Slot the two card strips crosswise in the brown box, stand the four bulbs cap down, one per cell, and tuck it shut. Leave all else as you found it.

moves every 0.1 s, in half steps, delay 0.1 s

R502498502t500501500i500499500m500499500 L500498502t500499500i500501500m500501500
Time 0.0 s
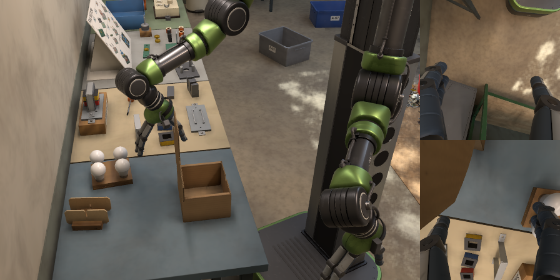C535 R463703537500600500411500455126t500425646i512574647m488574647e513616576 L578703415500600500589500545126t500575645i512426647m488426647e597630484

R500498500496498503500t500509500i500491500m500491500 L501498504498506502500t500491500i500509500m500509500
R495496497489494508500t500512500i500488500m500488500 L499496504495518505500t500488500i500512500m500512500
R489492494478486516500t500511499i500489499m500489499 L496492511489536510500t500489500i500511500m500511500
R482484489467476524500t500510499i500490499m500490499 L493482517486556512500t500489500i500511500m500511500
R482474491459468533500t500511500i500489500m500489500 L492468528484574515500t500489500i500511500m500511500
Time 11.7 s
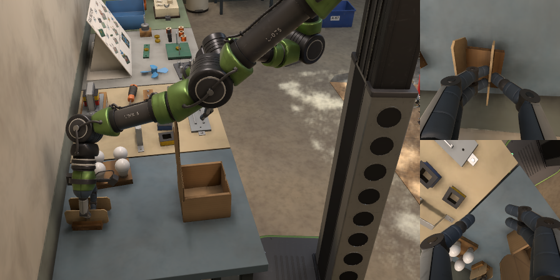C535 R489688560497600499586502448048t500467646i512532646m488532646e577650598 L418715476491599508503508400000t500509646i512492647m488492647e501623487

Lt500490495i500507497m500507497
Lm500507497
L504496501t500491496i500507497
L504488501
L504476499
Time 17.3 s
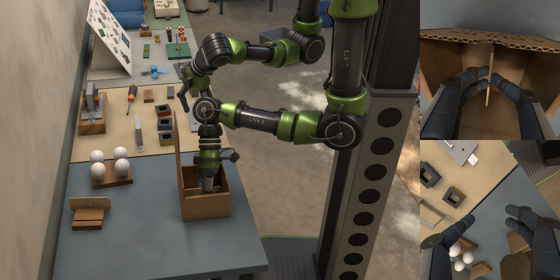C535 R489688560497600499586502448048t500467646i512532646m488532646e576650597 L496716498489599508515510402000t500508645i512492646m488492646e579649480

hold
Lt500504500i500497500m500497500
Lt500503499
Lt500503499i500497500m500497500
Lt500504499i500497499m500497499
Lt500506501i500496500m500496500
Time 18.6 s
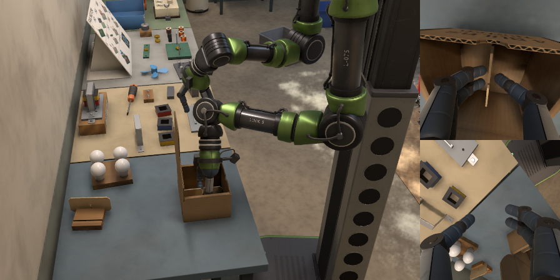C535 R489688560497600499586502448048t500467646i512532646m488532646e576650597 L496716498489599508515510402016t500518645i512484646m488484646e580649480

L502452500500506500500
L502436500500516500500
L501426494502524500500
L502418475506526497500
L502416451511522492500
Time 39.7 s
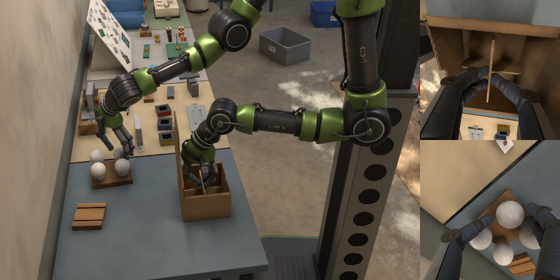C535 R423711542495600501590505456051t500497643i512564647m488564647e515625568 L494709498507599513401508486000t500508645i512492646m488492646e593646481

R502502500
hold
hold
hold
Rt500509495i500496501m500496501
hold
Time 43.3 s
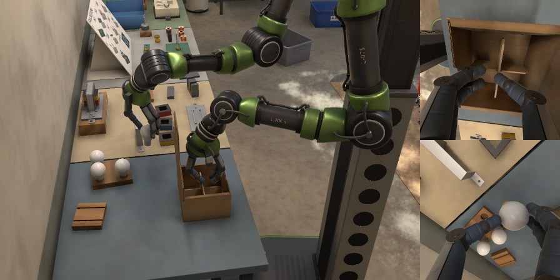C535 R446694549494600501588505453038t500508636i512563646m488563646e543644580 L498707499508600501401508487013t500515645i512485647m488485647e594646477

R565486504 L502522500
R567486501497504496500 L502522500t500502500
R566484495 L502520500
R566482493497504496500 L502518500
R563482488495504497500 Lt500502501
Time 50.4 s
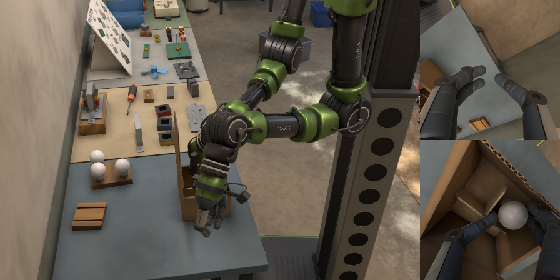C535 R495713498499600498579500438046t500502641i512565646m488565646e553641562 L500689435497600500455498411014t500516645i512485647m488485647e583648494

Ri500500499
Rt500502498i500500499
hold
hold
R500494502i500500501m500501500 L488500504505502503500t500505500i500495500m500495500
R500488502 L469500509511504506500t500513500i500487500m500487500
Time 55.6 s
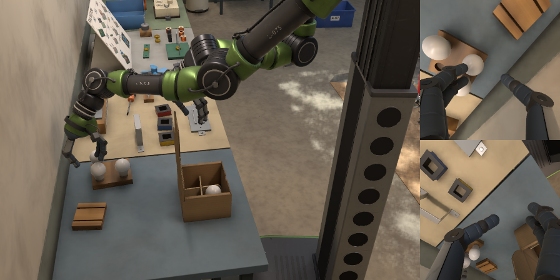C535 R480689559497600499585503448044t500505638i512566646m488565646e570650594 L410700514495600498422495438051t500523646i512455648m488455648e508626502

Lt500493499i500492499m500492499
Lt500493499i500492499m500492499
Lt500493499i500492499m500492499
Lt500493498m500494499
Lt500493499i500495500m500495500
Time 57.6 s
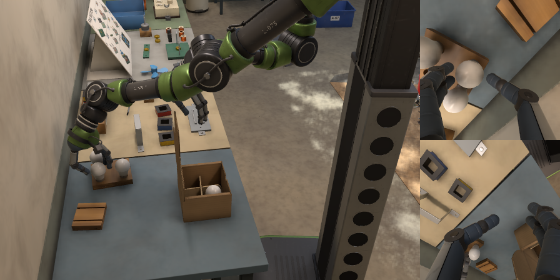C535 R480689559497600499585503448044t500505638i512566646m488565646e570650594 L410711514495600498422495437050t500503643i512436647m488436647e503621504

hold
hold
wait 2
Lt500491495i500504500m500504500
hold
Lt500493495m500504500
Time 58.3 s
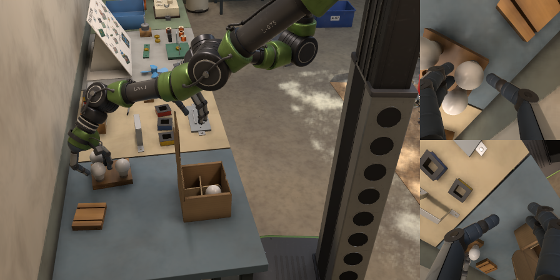C535 R480689559497600499585503448044t500505638i512566646m488565646e570650594 L410712514495600498422495437043t500499641i512438647m488438647e503621504

Lt500496497i500504500m500504500
Lt500495496i500505501m500505501
Lt500494495
Lt500493495
Lt500493495
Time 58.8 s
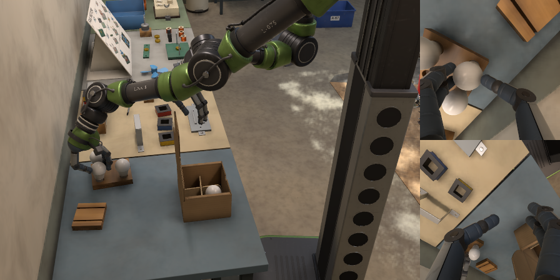C535 R480689559497600499585503448044t500505638i512566646m488565646e570650594 L410712514495600498422495437037t500494636i512439647m488439647e503621504

hold
Lt500495497
hold
hold
L502488500
L502476498
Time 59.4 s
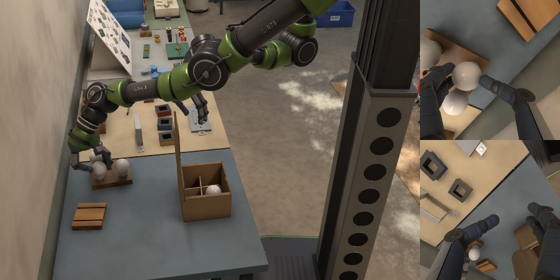C535 R480689559497600499585503448044t500505638i512566646m488565646e570650594 L410711514495600498422495437037t500492636i512438647m488439647e503621504

L503454495
L508432489497500496500
L516410471494500491500
L527396453493498485500
L541396430493498485500
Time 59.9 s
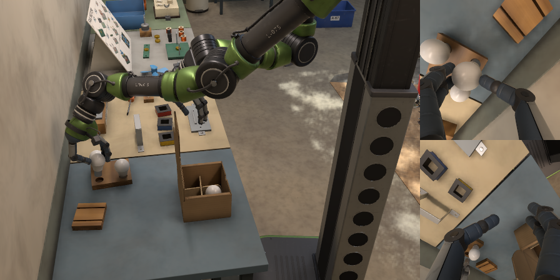C535 R480689559497600499585502448044t500505638i512566646m488565646e570650594 L411699510498600496423496437037t500492636i512438647m488439647e508627501

L555402412493500485500
L568418398492500487500
L577432390492500489500
L587446387490500491500
L591454386491500493500
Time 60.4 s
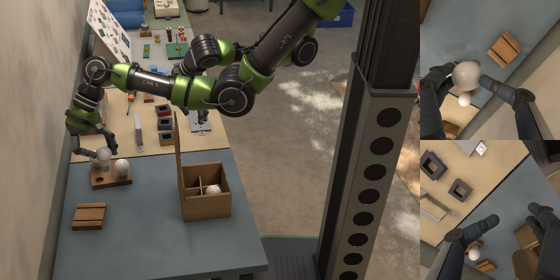C535 R480689559497600499585502448044t500505638i512566646m488565646e570650594 L424683491506599491423499437037t500492636i512438647m488439647e519636493

L595462385491500495500
L599466387489500496500
L601470388489500496500
L606472392489500496500
L609472397489500496500
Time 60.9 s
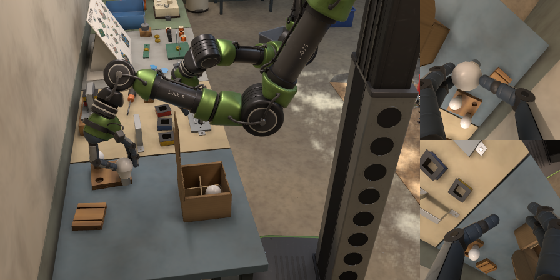C535 R480689559497600499585502448044t500505638i512566646m488565646e570650594 L443676469509599485422497437037t500492636i512439647m488439647e535644486

L616474404487498496500
L622474413487498496500
L630476424487498496500
L635478446489496498500
L639480471494496501500
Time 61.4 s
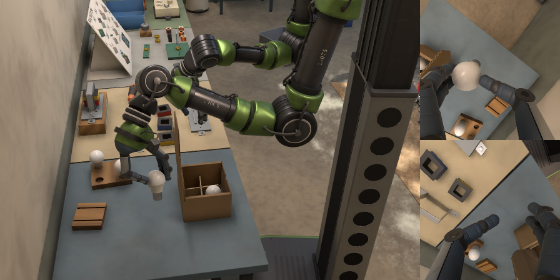C535 R480689559497600499585503448044t500505638i512566646m488565646e570650594 L466672452511597478423494437037t500492636i512439647m488439647e554649483

L634486513499494504500
L624490551505492507500
L606498588510492511500
L587504611516490514500
L567514627521490515500
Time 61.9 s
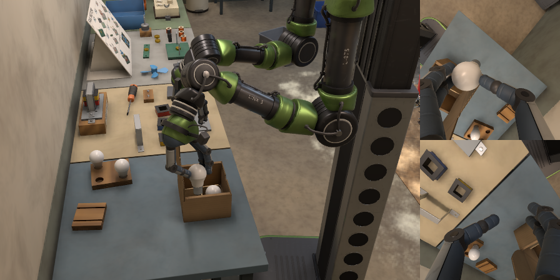C535 R480689559497600499585503448044t500505638i512566646m488565646e570650594 L489670462506598482426492433037t500492636i512438647m488439647e579649485

L554524633525490514500
L538538636526488512500
L526554634526488508500
L510572624521488505500
L498586610518490501500
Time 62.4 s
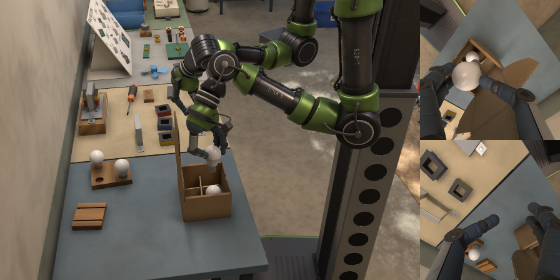C535 R480689559496600499585503448044t500505638i512566646m488565646e570650593 L496678487499600497432497427037t500492636i512438647m488439647e588647479

L489590583514492498500
L487586557
L493570532
L498552514
L501530506
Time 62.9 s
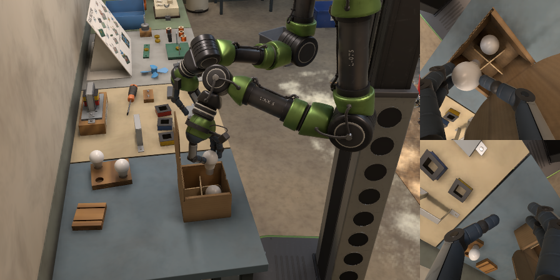C535 R480689559497600499585503448044t500505638i512566646m488565646e570650594 L494694499500600502435502424037t500492636i512438647m488439647e584648477

hold
hold
hold
hold
hold
L500506502500504500500
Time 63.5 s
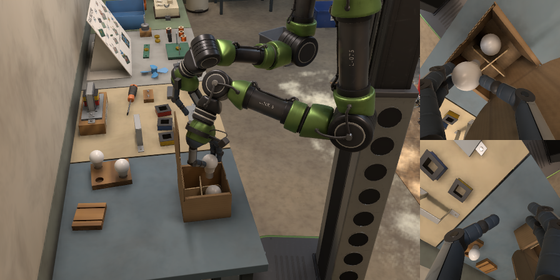C535 R480689559497600499585503448044t500505638i512566646m488565646e570650593 L494696499500600503435502424037t500492636i512438647m488439647e585648477

L499514504500508500500
L497526507500516500500
L495534509500518500500
L495540509500516500500
L497542507
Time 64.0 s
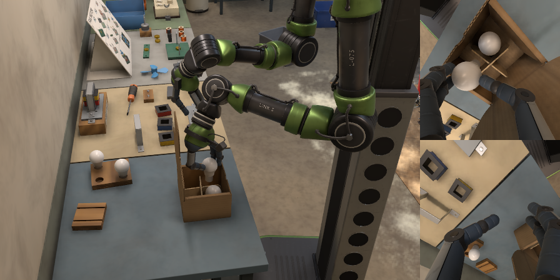C535 R480689559497600499585503448044t500505638i512566646m488565646e570650594 L493701500501600502429502430037t500492636i512438647m488439647e585648477

L501542504
L502542502
L502542500
L502540500
L502532500
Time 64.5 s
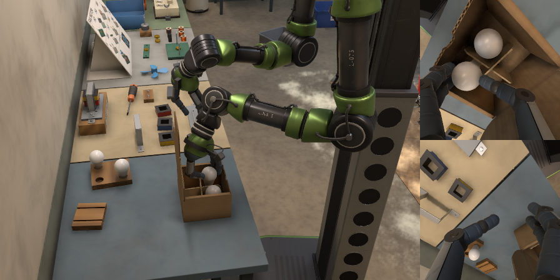C535 R480689559496600499585503448044t500505638i512566646m488565646e570650594 L493709500501600502427502432037t500492636i512438647m488439647e584648477

L502524500
L502516500
L502512500
hold
hold
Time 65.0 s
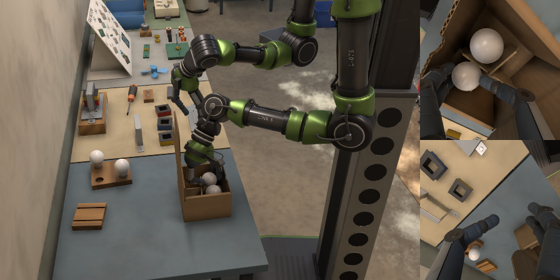C535 R480689559497600499585503448044t500505638i512566646m488565646e570650594 L493713500501600503427502432037t500492636i512438647m488439647e584648477

hold
hold
Lt500504503i500499500m500498500
Lt500506504i500498499
Lt500508504i500497499m500497499
Lt500508504
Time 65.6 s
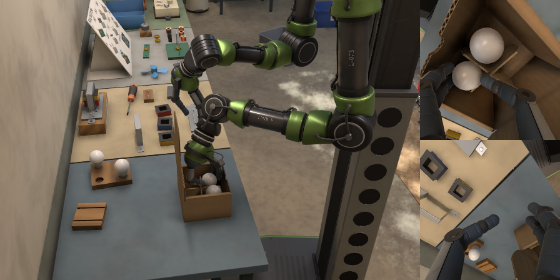C535 R480689559497600499585503448044t500505638i512566646m488565646e570650594 L493713500500600503427502432041t500495638i512437646m488437647e584648477

Lt500507504i500501500
Lt500504503m500499499
Lt500502502
Lt500500502
Lt500498501m500499500
Lt500498500
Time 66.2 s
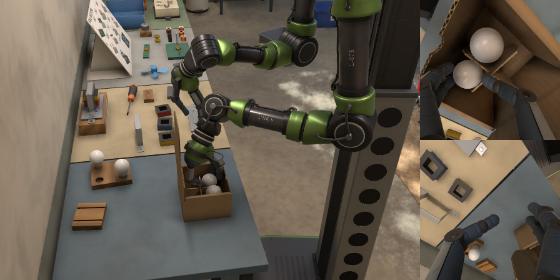C535 R480689559497600499585503448044t500505638i512566646m488565646e570650593 L493713500500600503427502432041t500495639i512437646m488437646e584648477

Lt500498499m500500501
Lt500499498
Lt500501498i500501501m500501500
Lt500503499i500502502m500501500
Lt500503500i500503502
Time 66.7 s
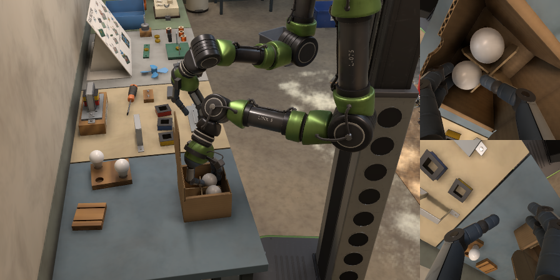C535 R480689559497600499585503448044t500505638i512566646m488565646e570650593 L493713500501600503427502432040t500495636i512437647m488437647e584648477

Lt500501501i500502501
Li500500499
Lt500498501
R497500496t500467507i500491500m500491500 L502498502t500496501i500499499
R487502492t500462507i500488500m500488500 L502494502
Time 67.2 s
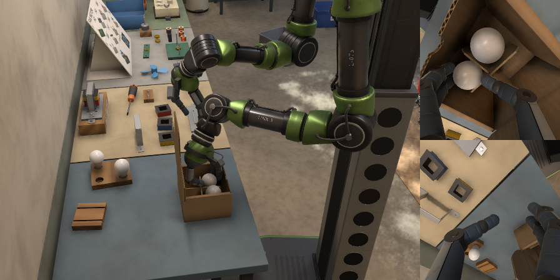C535 R480689559497600499585503448048t500498640i512564647m488563647e570650593 L493713500501600503427502432039t500494637i512437647m488437647e584648477

R471506482498502500500t500469505i500488500m500488500 L502484502t500498501
R453510471i500488500m500488500 L502468500t500501500i500501500
R437512462498504500500i500487500m500488500 L502450500502500502500t500503499i500502500m500501500
R428514457498504498500t500498500i500488500m500488500 L504432499i500503501
R426514453496504499500i500488500m500488500 L510422488503496504500t500502500i500504501
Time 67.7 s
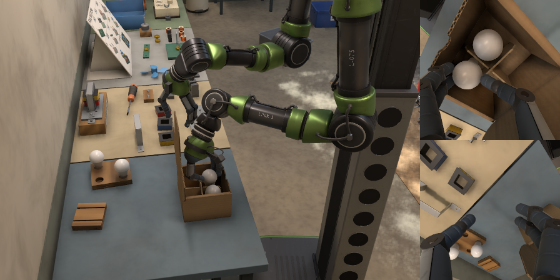C535 R471691554497600498585502447059t500468645i512544646m488544646e561649588 L493706500500600503427502432040t500495638i512438646m488438647e585648477

R425514449i500488500m500488500 L519420469505490503500t500502500i500501500
R428512445496504501500t500503500i500499500m500499500 L531430440505484503500i500499500
R432512440496504499500t500500501i500498500m500498500 L538446411502480502500
R437512435t500501500i500498500m500498500 L536464387500478500500i500498500
R440512433496502499500t500504499i500494500m500494500 L527476370498476498500
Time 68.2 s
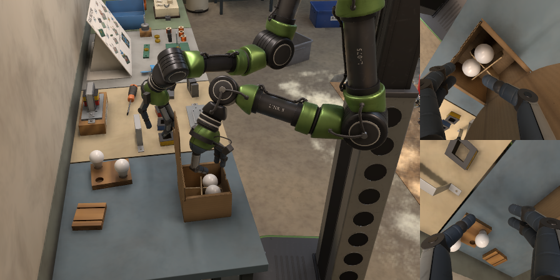C535 R456694543498600496583499444051t500468646i512536647m488535647e546645579 L498694488498600506434503425042t500497638i512438647m488438647e594646478

R444512428t500500499i500499500m500499500 L516482362495476497500
R446510428496502501500t500498500i500498500m500498500 L507486359494476499500
R447510425496502501500 L501486358494478499500
R452508427494502501500m500499500 L501486356494480501500
R459512432 L503486356494480501500
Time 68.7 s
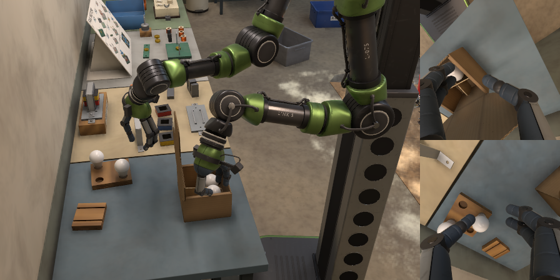C535 R444697527499600493582497443048t500467645i512533647m488532647e533637569 L499691458498600503448502415042t500497638i512438647m488438647e594646489

R464514439496502499500 L507486357492480503500
R474516454497504496500 L510486373494482503500
R483516470499504496500 L508488397494486503500
R492512485 L507492430
hold
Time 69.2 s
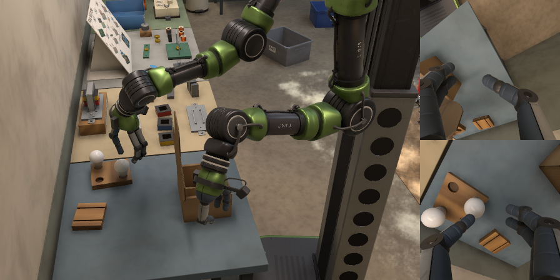C535 R440700519501600492581495442048t500467645i512533647m488532647e524629562 L500689437497600501456499410042t500497638i512438647m488438647e584648494

L504496485498498500500
R502500502
hold
hold
L502500502
Rt500489501i500497501m500497501
